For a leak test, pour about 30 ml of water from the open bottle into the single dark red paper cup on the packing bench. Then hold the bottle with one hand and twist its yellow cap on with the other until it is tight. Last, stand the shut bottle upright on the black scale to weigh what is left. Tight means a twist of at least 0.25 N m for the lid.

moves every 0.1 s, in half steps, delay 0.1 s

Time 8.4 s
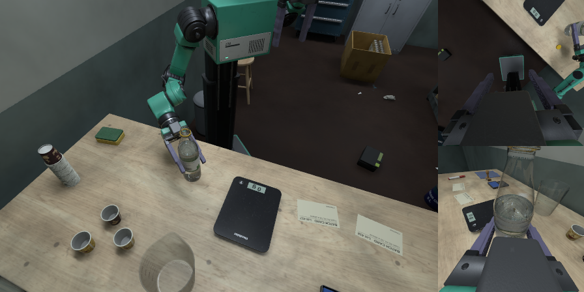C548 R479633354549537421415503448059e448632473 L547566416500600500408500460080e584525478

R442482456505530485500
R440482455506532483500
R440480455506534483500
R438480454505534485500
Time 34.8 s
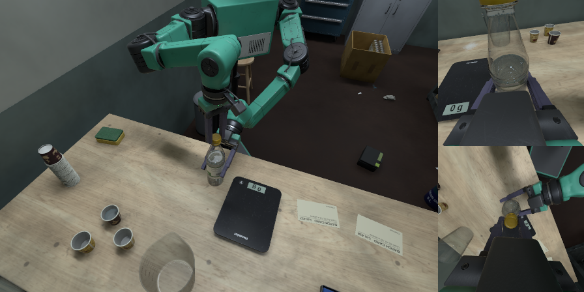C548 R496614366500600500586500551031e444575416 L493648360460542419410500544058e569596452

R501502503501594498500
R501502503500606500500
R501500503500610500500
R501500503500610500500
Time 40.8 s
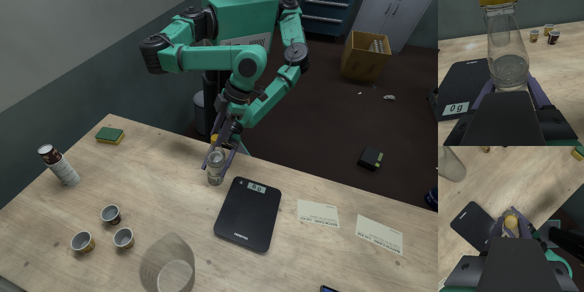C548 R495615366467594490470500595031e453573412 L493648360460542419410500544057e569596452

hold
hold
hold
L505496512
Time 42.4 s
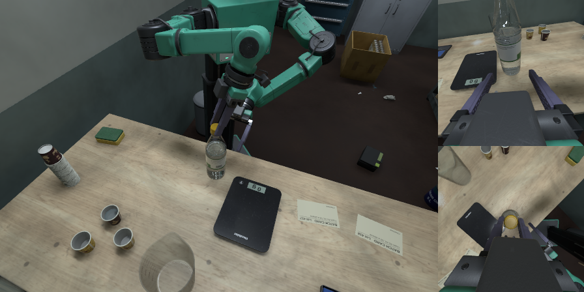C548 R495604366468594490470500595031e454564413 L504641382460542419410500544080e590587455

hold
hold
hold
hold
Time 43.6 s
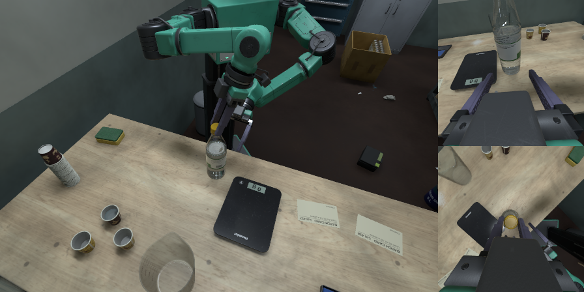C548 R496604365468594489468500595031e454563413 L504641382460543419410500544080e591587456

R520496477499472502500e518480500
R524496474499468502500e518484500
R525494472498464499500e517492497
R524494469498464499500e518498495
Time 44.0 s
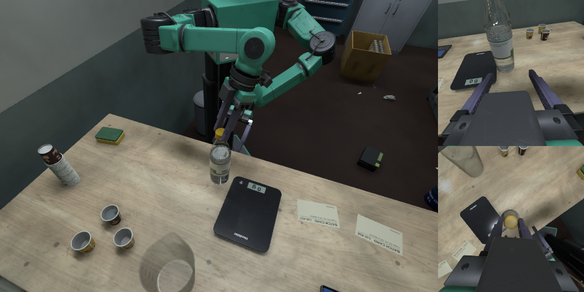C548 R499604360470594484450499587031e457559413 L504641382460543419410500544080e591587455

R524494469498464499500e518500495
R526496470500466500500e520502496
R525496472499466502500e520502496
R526496470497464501500e521502494
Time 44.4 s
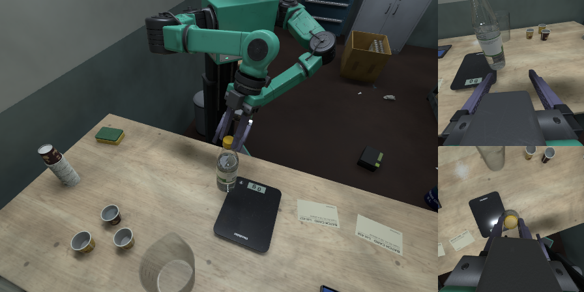C548 R504604352476594476429500570031e460559412 L504641382460543419410500544080e591587455

R525496472498464499500e518502495
R525494472500464500500
R525494472500466500500
R525496472498466499500
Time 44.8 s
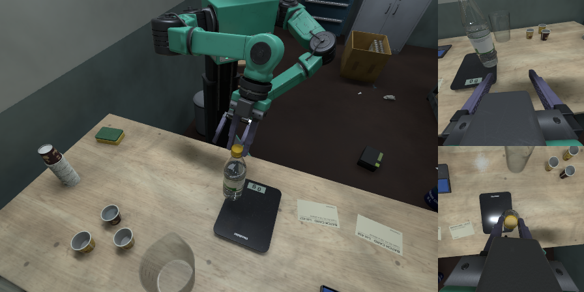C548 R510604345483594471412499548031e464560411 L504641382460543419410500544080e591587455

R525496472498464499500
R525496472497464501500
R525496472497466501500
R526498475500468500500
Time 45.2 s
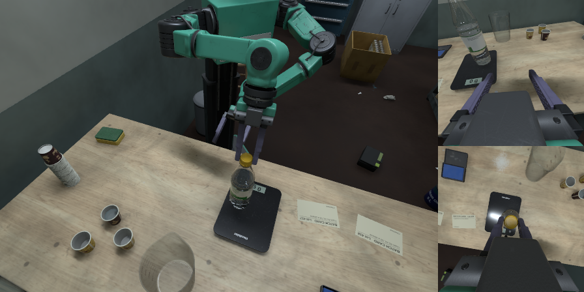C548 R515605337492594467403500523031e468561410 L504641382460543419410500544080e591587455

R522504477500474500500
R517514484498484499500
R512522490
R506522496
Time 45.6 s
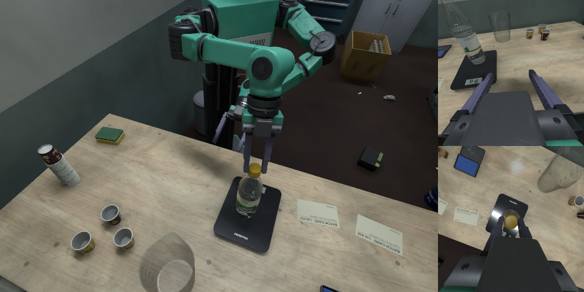C548 R520607331498594466400500505031e474562410 L504641382460543419410500544080e591587455

R502512501
R500502504
hold
hold
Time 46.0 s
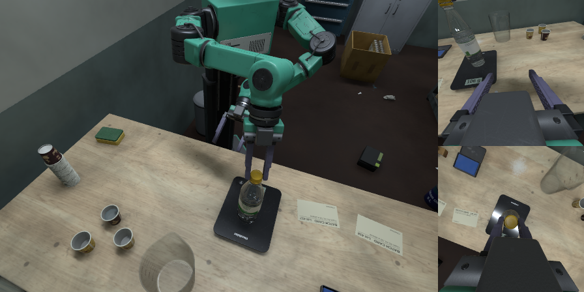C548 R521611330499594466400500504031e476564409 L504641382460543419410500544080e591587455

hold
R500500504500500500525
hold
hold
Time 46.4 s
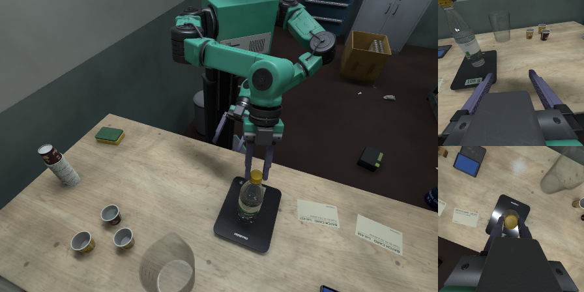C548 R521611330499594466400500504031e476564409 L504641382460543419410500544080e591587455

hold
hold
hold
R501490507
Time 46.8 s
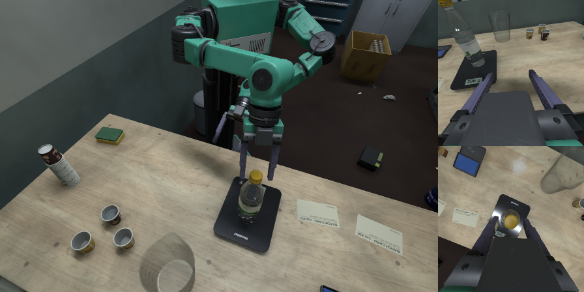C548 R521611330499594466400500504056e476564409 L504641382460543419410500544080e591587456

R501478512
R498462521500500500524
R495448533
R486446551
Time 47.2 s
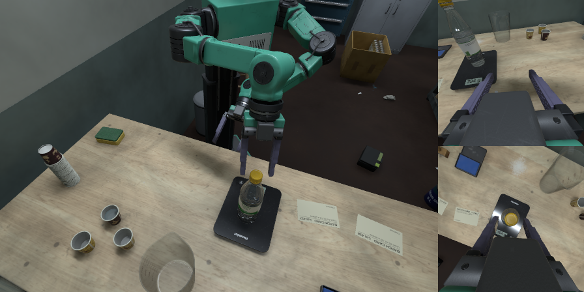C548 R521607332499594466400500504056e474563410 L504641382460543419410500544080e591587455

R476454571
R471462577e434484512
R472470571e444486515
R478478558
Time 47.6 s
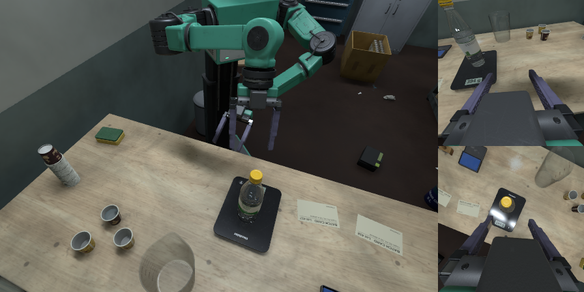C548 R516597345499594465400500504080e461559412 L504641382460542419410500544080e591587456

R487484540
R492492525
hold
hold
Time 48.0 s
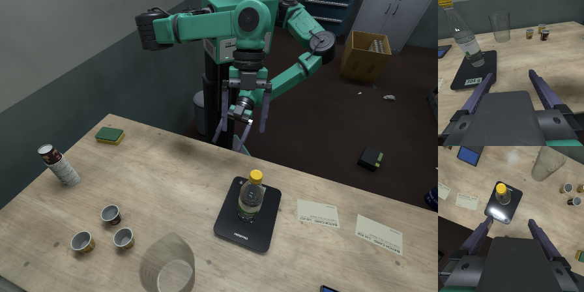C548 R512593354499594465400500504080e453558414 L504641382460543419410500544080e591587456

hold
hold
hold
hold
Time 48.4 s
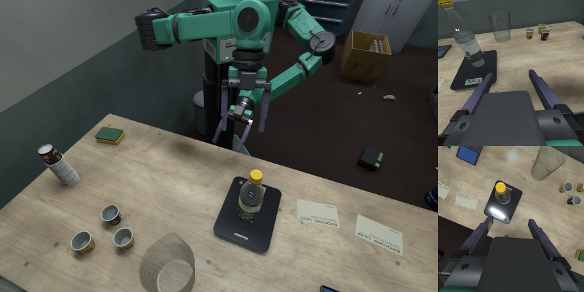C548 R512593354499594466400500504080e453558414 L504641382460543419410500544080e591587456

hold
hold
hold
hold
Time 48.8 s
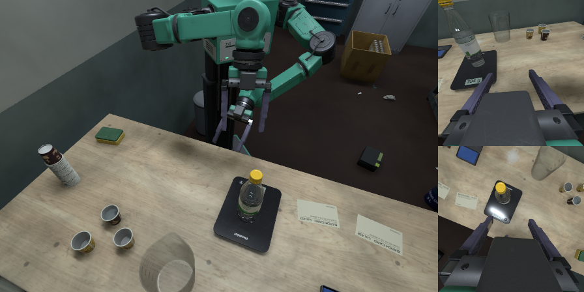C548 R512593354499594466400500504080e453558414 L504641382460543419410500544080e591587455

hold
hold
hold
hold
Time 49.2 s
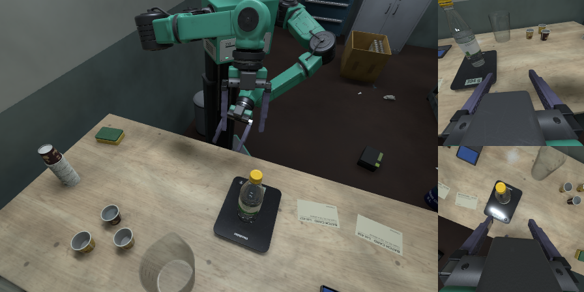C548 R512593354499594466400500504080e453558414 L504641382460543419410500544080e591587455

hold
hold
hold
hold
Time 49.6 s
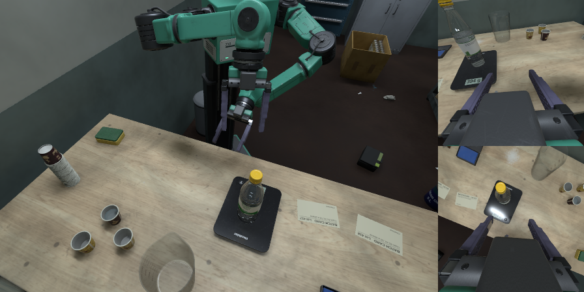C548 R512593354499594466400500504080e453558414 L504641382460543419410500544080e591587455

done
